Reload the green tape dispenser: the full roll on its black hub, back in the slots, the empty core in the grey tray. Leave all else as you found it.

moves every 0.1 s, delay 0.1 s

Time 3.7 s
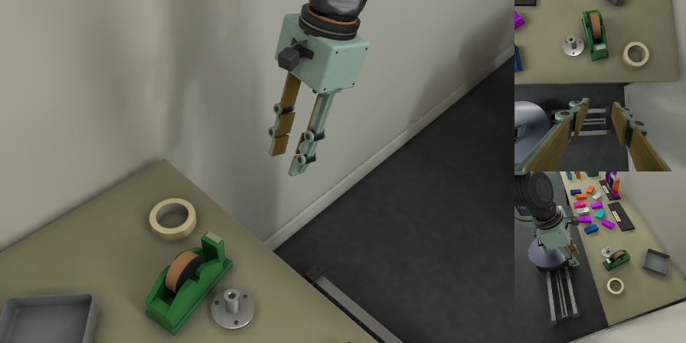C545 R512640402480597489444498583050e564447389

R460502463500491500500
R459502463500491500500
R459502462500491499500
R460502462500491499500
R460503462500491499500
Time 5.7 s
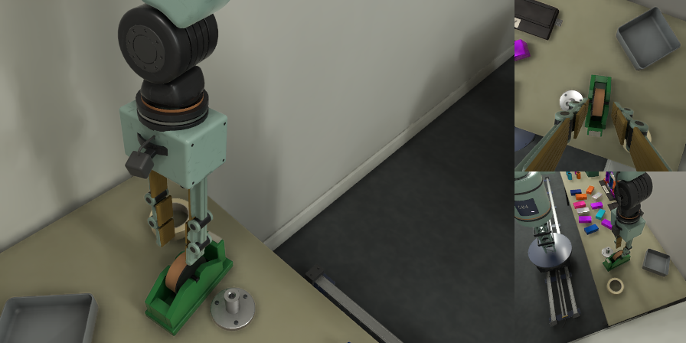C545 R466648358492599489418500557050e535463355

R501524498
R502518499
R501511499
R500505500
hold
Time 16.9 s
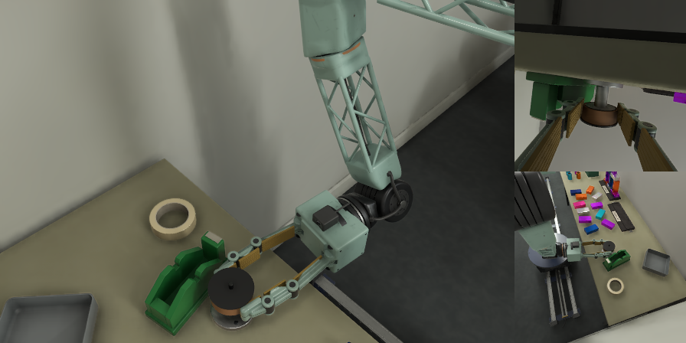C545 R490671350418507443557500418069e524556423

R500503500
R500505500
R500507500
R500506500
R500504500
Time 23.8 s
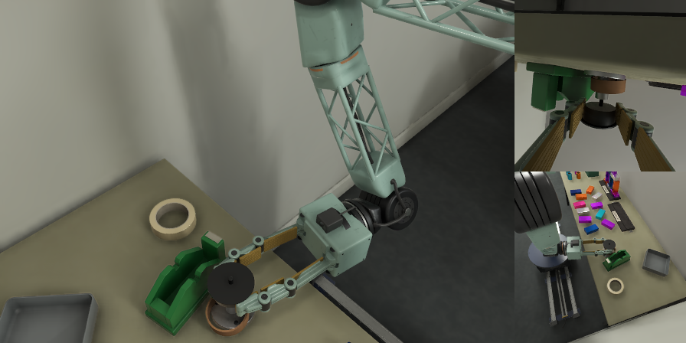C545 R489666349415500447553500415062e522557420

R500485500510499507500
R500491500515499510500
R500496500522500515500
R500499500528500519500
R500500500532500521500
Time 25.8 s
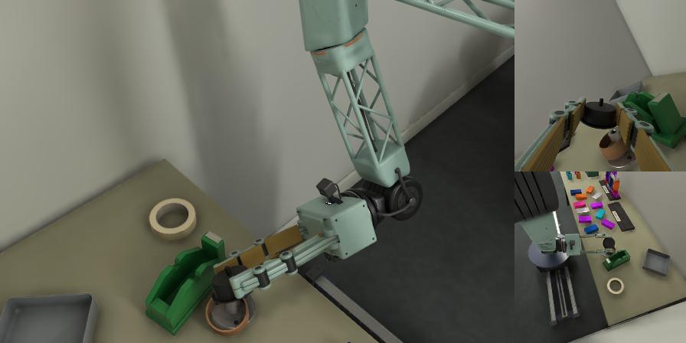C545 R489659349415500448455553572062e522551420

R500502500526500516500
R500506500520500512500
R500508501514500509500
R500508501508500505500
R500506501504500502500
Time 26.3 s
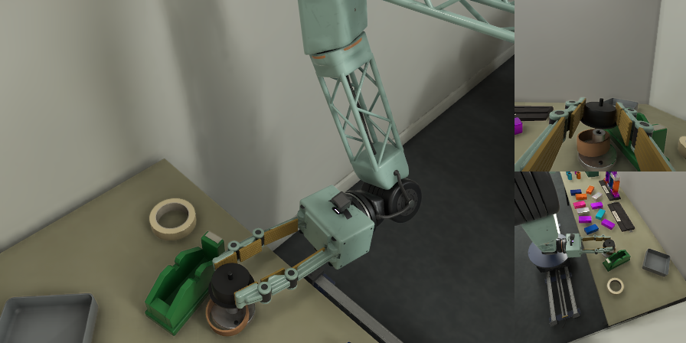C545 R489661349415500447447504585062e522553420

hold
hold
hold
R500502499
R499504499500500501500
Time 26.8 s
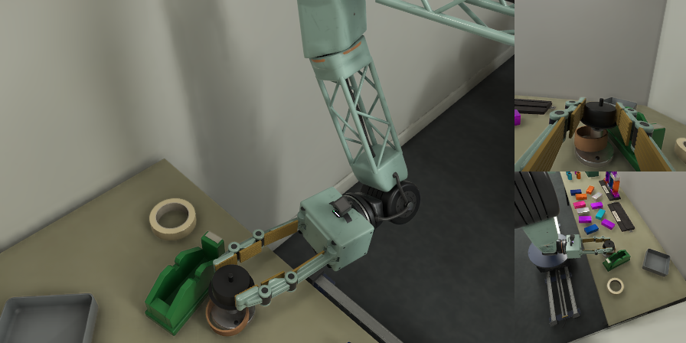C545 R489663350415500447447500585062e522554420

R499508500
R500510500
R500509500
R500506500
R500503500
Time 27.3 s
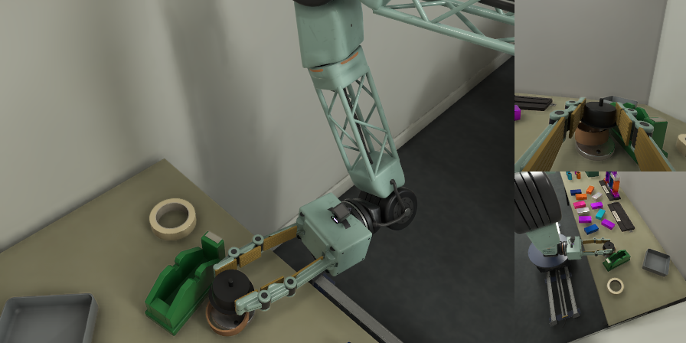C545 R489667349415499447447500585062e522559420

R500501500500500500514
hold
hold
hold
hold
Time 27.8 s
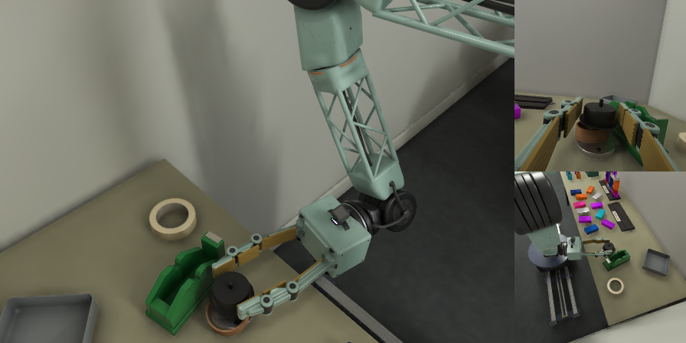C545 R489667349415499447447500585076e521560420

hold
R502497501
R504492503
R505484506501500499500
R503477510501500497540
R497472516503501494540
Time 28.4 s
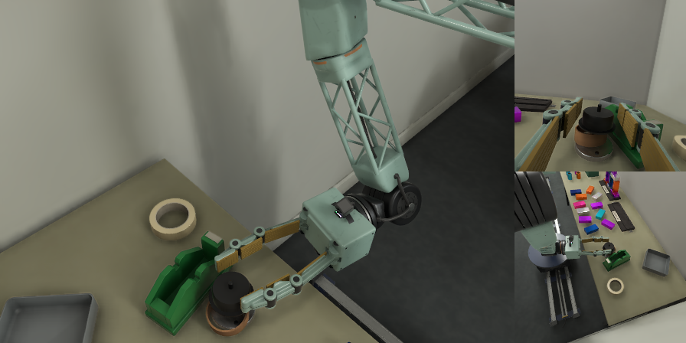C545 R491663351415500448448500585077e523556422

R490470522504502492540
R483475527505502490534
R478482532506503488500
R473492536507504486500
R469500541508506485500
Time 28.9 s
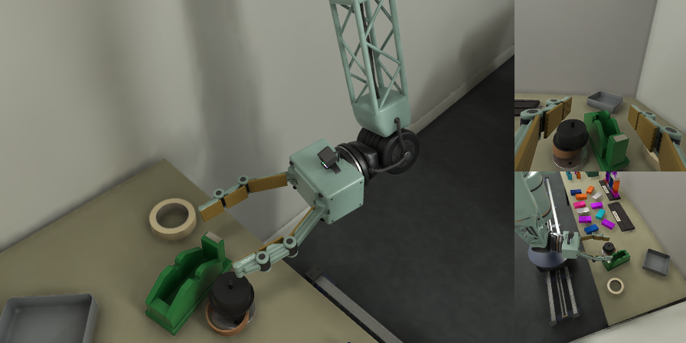C545 R484651363414516451451502587118e531524423

R467506544508507484500
R467508543509507484500
R469513541509507483500
R470519538509508483500
R474525532509508483500
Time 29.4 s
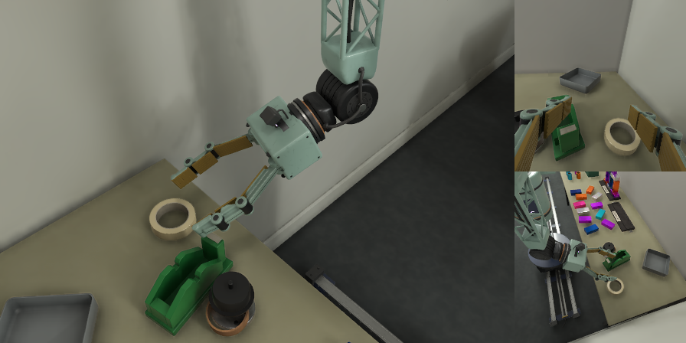C545 R467655387419546463460503592118e537500417

R478528526509507485500
R485525519507506488500
R491518511506505491500
R495510504
hold
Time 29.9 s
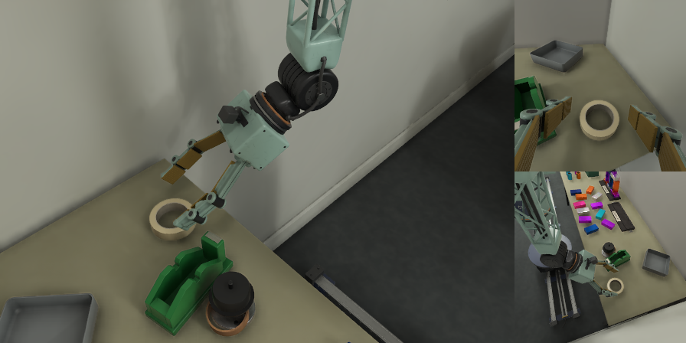C545 R458666398428564475468501595118e535496410

R500502500
R500500499501501499500
hold
hold
R499504499
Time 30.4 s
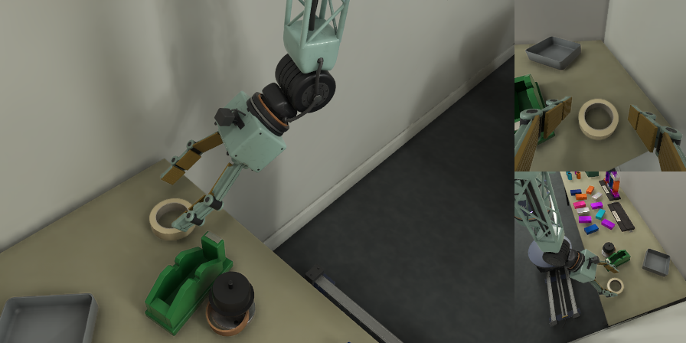C545 R458667398428566477469500595118e534495408

R497508499
R495514498
R495517498
R495518498
R496516499
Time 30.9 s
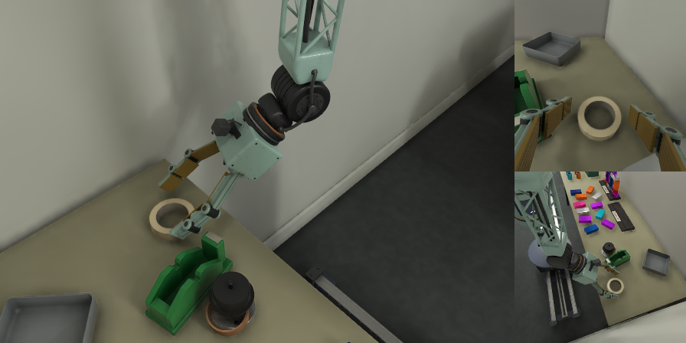C545 R456673397428566477469500595118e531500408

R498512499
R499507500
R500503500
hold
hold
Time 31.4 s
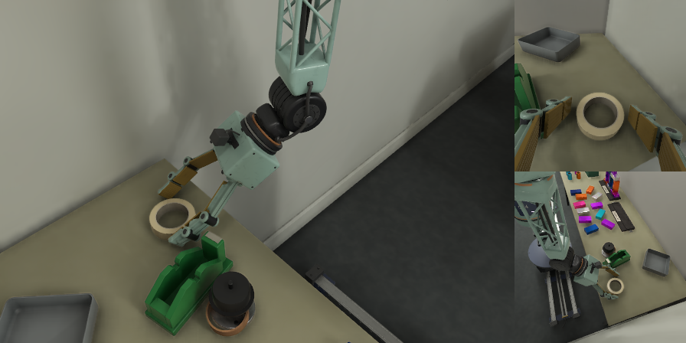C545 R455678397428566477469500595118e529505408

hold
R500500501500500500471
hold
hold
hold
hold
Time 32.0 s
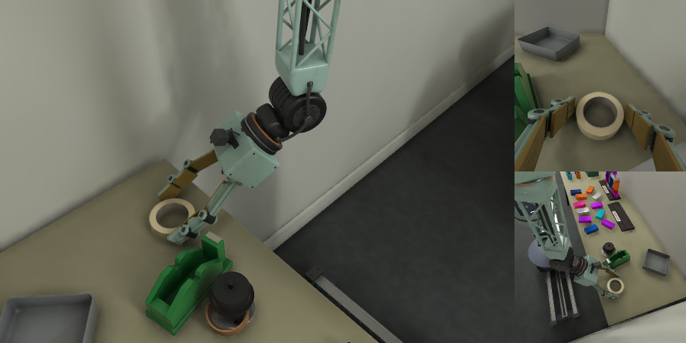C545 R455678397428566477469500595099e529505409

hold
hold
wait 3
R501496499
R501489498
R503477494
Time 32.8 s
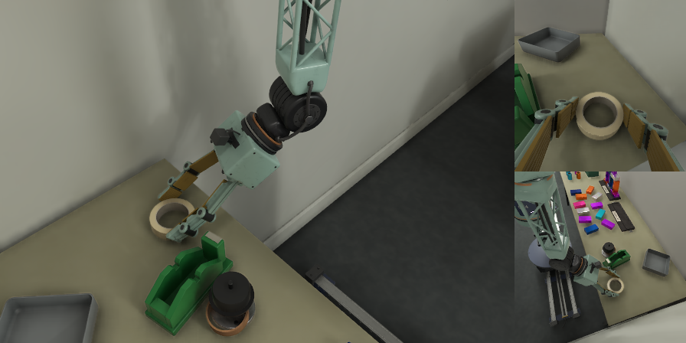C545 R455677397428566477469500595092e529505408

R506467491
R510458485
R513454481
R517459474
R520468468
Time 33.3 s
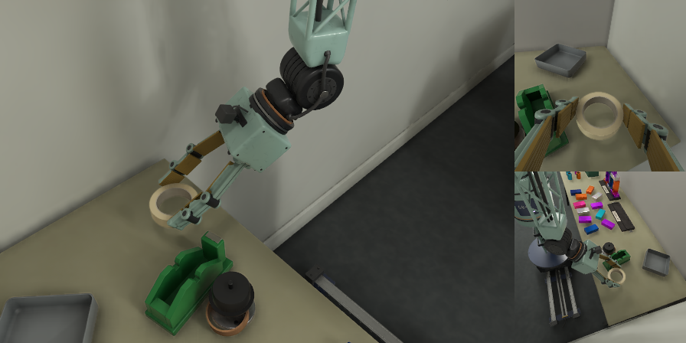C545 R460657390428566478470499595092e535487401

R524481462
R528491457
R530498454
R531501452
R532504453
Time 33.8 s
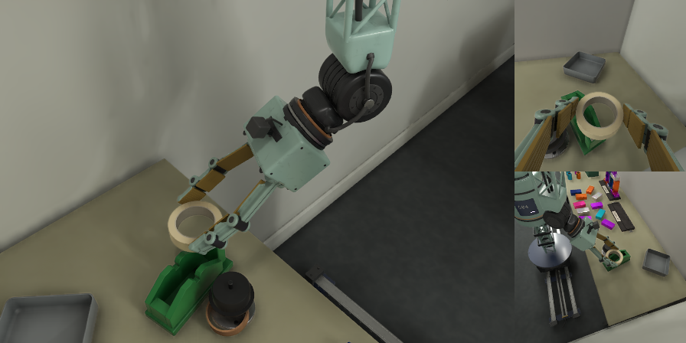C545 R472650371428566478470499595092e536476388

R530507455
R525510463
R519513472
R512512483
R505509492
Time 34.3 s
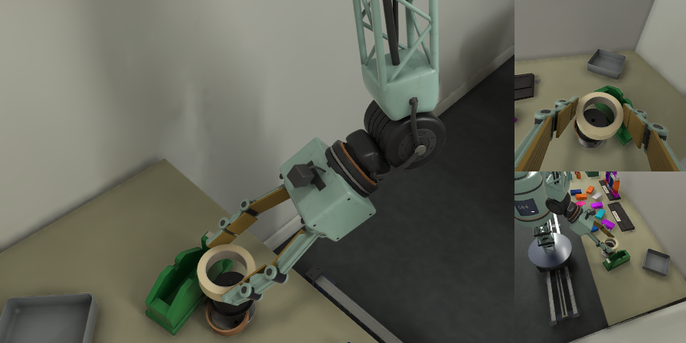C545 R487654349428566478470499595092e527482376

R502505497
hold
R500500500500499500500
hold
hold
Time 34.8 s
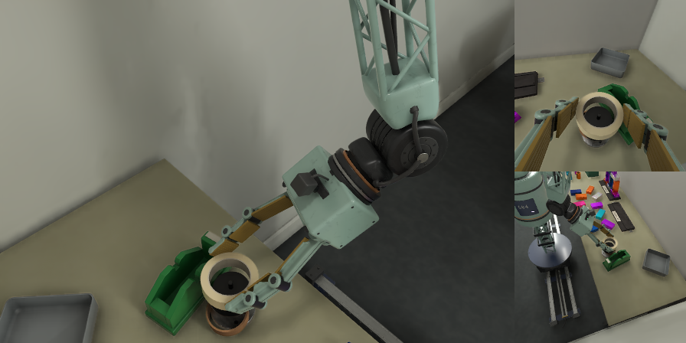C545 R488656348428565476469500595092e524485376

R501502500
R501505500
R500509500
R500513500500500501500
R500515500
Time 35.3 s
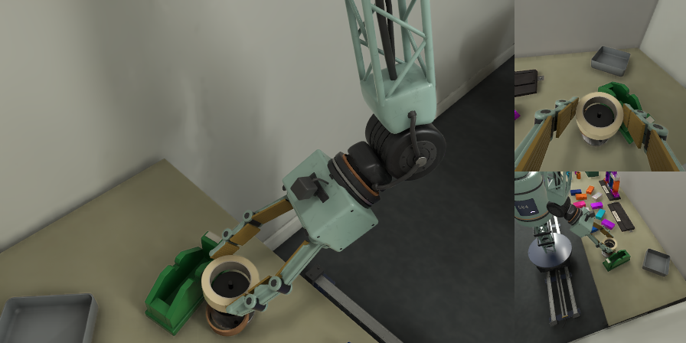C545 R488659348428565476468500595092e523488377

R500516500
R500512500
R500507500
R501503500
R501502500500500499510
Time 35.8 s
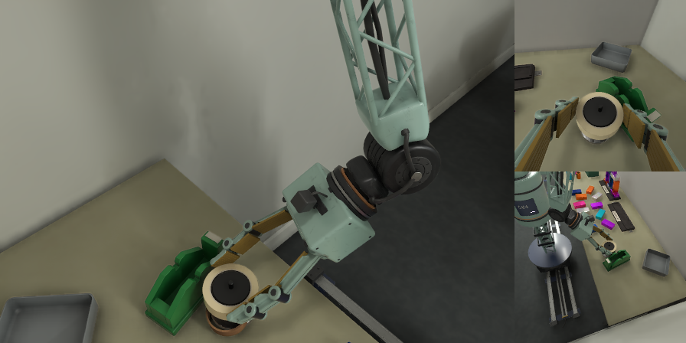C545 R488665348427565476469500595092e519496379

hold
hold
hold
hold
hold
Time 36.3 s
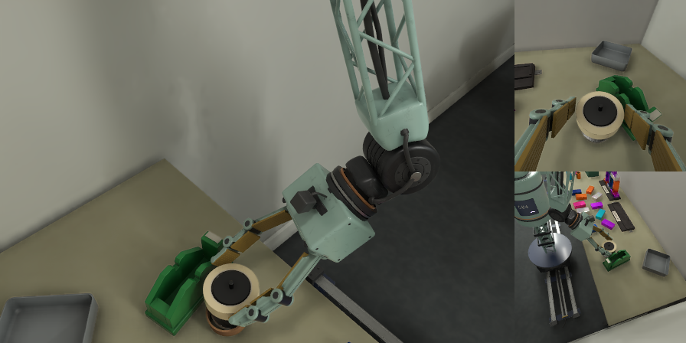C545 R488665348428565476469500595103e519496379

R501496500
R502492501500500501500
R504486502501499502500
R506482503501498503500
R507482505503495505500
R508486507504492508500
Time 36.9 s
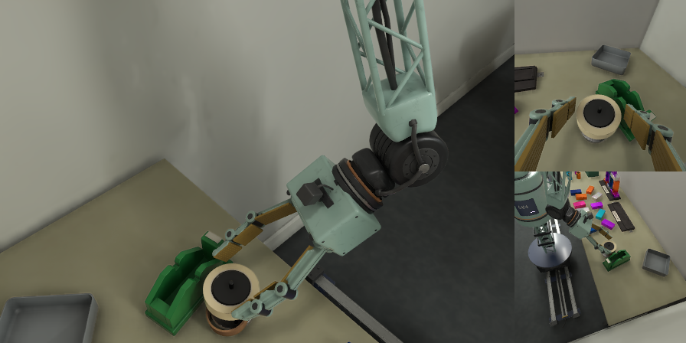C545 R489660349427564476467498595102e522492380

R507491508505489511500
R508493508506488513500
R508494508506487514500
R508494508506488514500
R508495509506488515500
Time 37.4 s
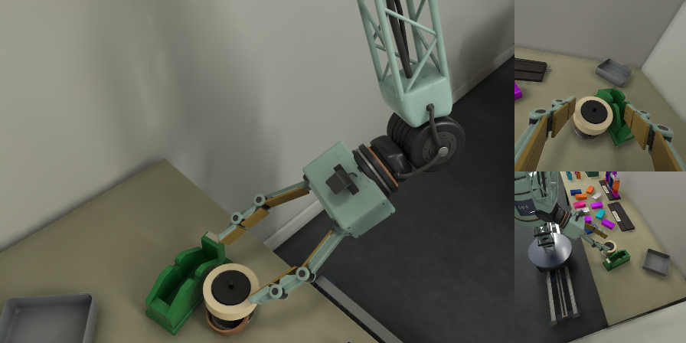C545 R494654352421553469453480586103e526497396

R507495509506488515500
R507495510506488515500
R507494509506488515500
R507496508506488515500
R507497508506488515460
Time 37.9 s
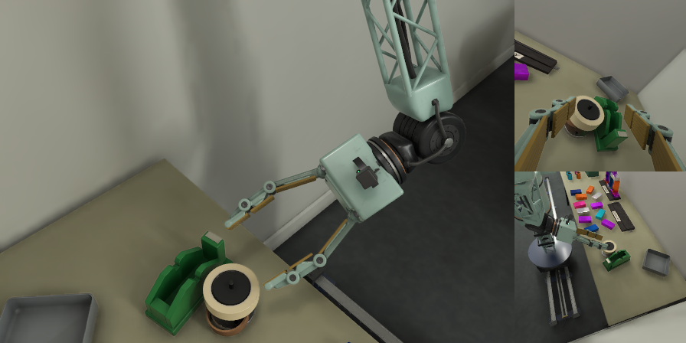C545 R497651357417538459444457571103e532509416

R505501508506489515460
R504504508507489515460
R504509507507489514460
R503511506507489514462
R502512506507490514500
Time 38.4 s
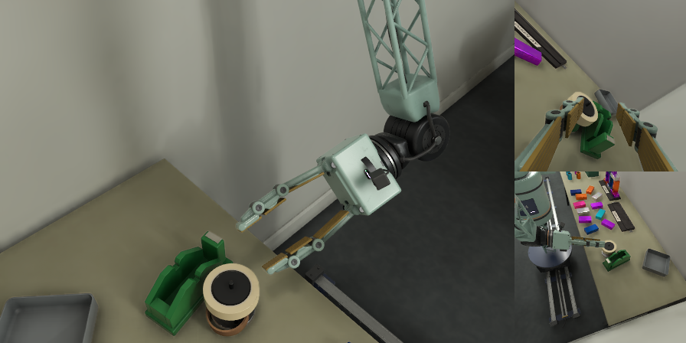C545 R500652361419523446446434552064e539521432

R502512506507490515500
R502513507507490514500
R502513506507490514500
R501512505508491514500
R501512505508491514500
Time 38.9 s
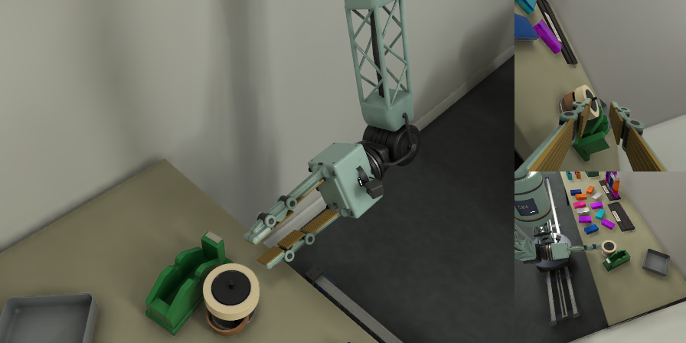C545 R501659364426510433459415533040e542536441

R499511505508491514500
R498511503508490514500
R495511501508490514500
R492511499508491514500
R491510498507492513500
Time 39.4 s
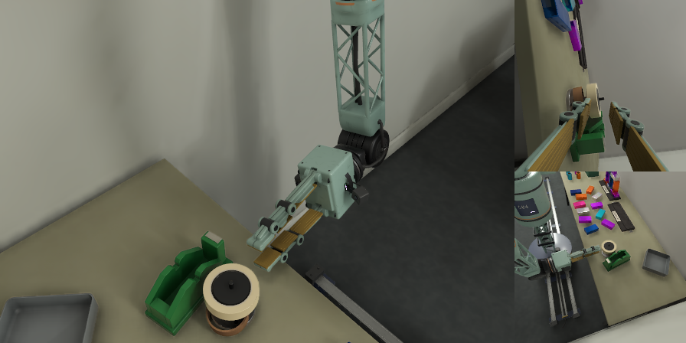C545 R501665366438502421479403513040e542546443

R491508496507492512500
R490506493506494510500
R489505488504496508500
R489503484502498504500
R490502483
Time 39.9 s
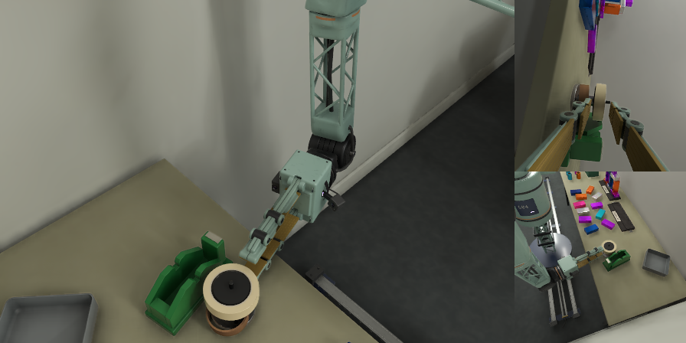C545 R495669363450500413499400501040e536551438

R493500487
R496500493
R498500497
R499500498
R500500499
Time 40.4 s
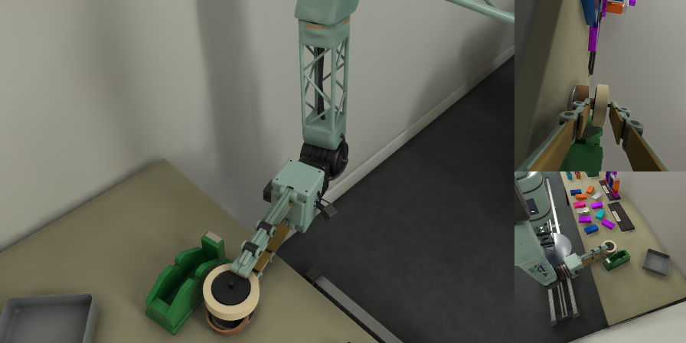C545 R492669357450500413500400500040e532551433

R500500500500500501482
hold
R500500500500500500500
hold
hold
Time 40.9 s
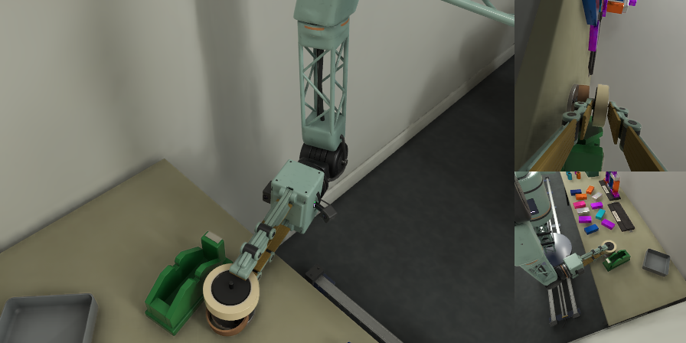C545 R492669357450500413500400500027e531552432

hold
R500500500500500500495
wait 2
R500497500
R500494500
R500489500501500498500
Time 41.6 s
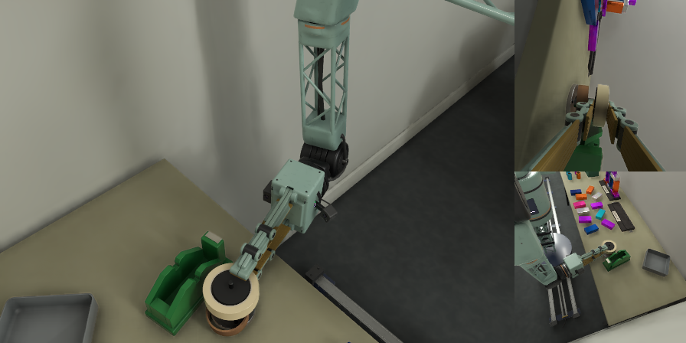C545 R492669357450500413500400500026e532551432

R500485501501501495500
R499481501502502491500
R499481501502503487500
R499481501503503484500
R499482502503504483500
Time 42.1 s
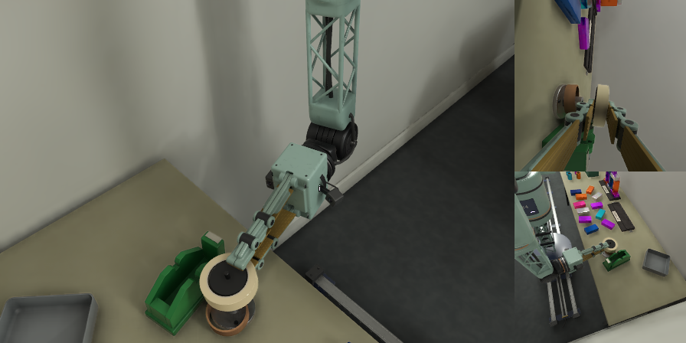C545 R492660357447510416484401498026e533536431

R498482502503504483500
R498482501503504482500
R498482501504504482500
R498482501504505482500
R498483501504506483500
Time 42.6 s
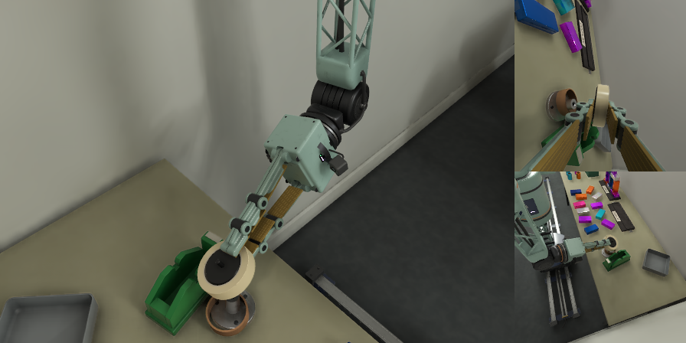C545 R491651358446533422453412495026e538508424

R497482501504506483500
R497482501504506483500
R497482501504506482500
R496483500505506483500
R496483500505507483500
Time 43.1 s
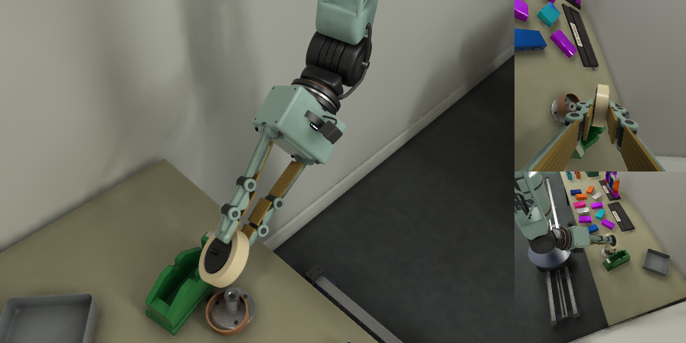C545 R489642359451554431427431498026e544482409

R497483500505508483500
R496483501505509484500
R494485500506508484500
R492488500506509484500
R489493501506510485500
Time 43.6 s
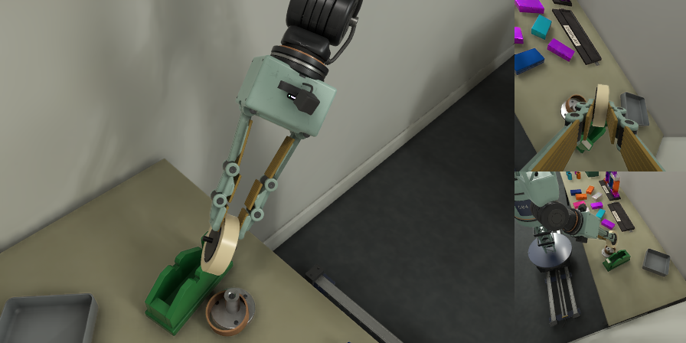C545 R487634359461573443410456505026e550461391

R487497501507510486500
R486499502507511486500
R485500501507511487500
R485501501507512488500
R486503500507512489500
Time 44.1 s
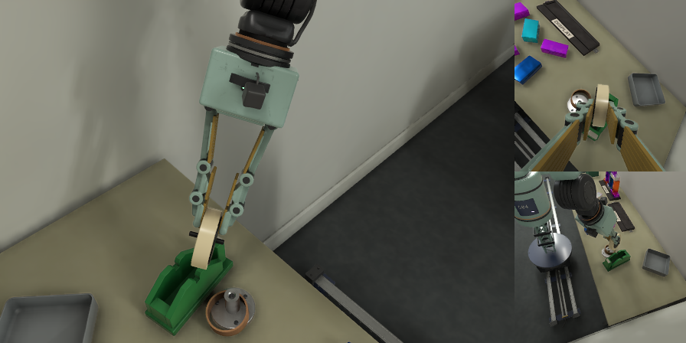C545 R480633360473587458404479519026e551453376

R487504498507512490500
R488506497507511491500
R488507496507511491500
R488508496507512492500
R489507496507512492500
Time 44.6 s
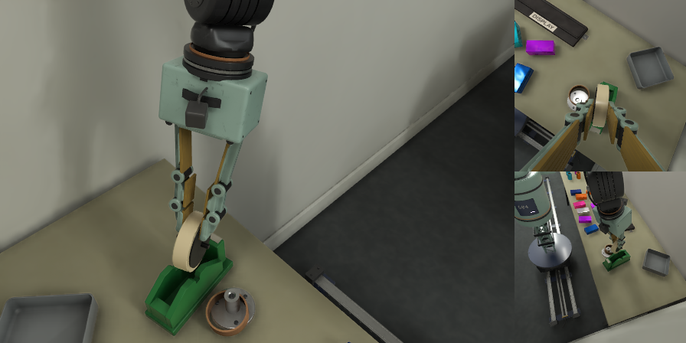C545 R473635359483595474407494538026e546454365

R489508496507511493500
R490507497506510494500
R490507497506509495500
R493504498505507497500
R496503499503505498500
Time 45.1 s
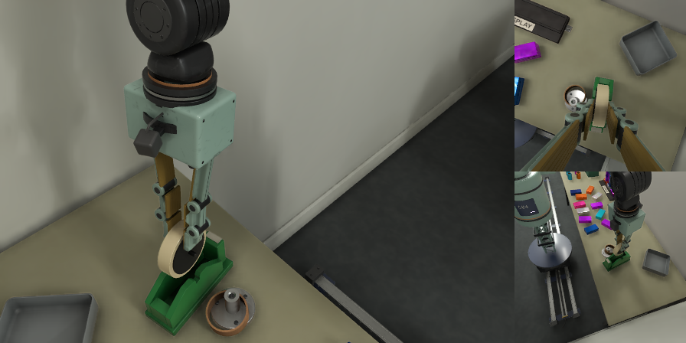C545 R468639357491599486416500554026e540458356

R499501500
hold
hold
hold
R500502500
R500505500
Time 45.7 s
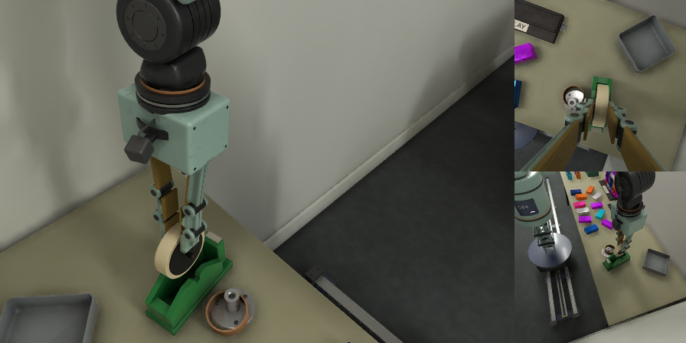C545 R467640357492599488417500556026e539458354

R501510500501500501500
R501514500
R500519500
R500522500
R500523500
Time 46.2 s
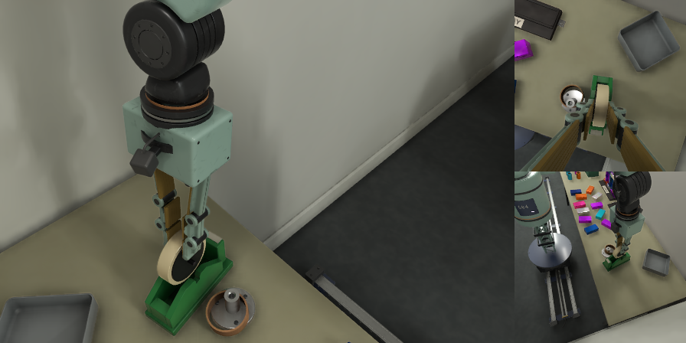C545 R467646357491599489417499556026e536462354

R501521500
R500517500
R500513500
R500508500
R500504500
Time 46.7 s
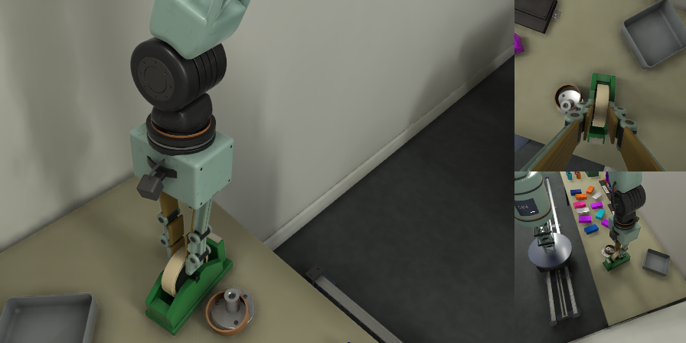C545 R467656357491599489417499556026e530469355

hold
R500501500500500501520
hold
R501500500
hold
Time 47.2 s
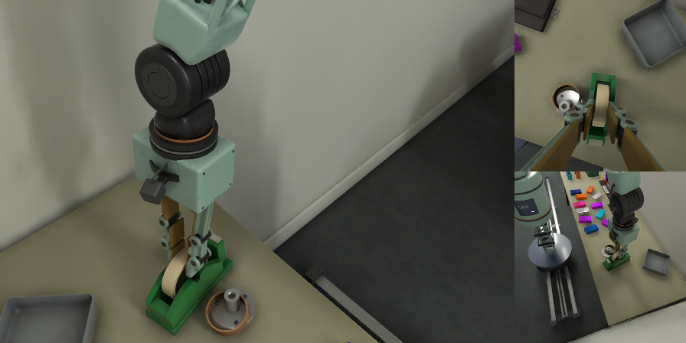C545 R467657357490599489417498556031e530469356

hold
hold
hold
hold
hold
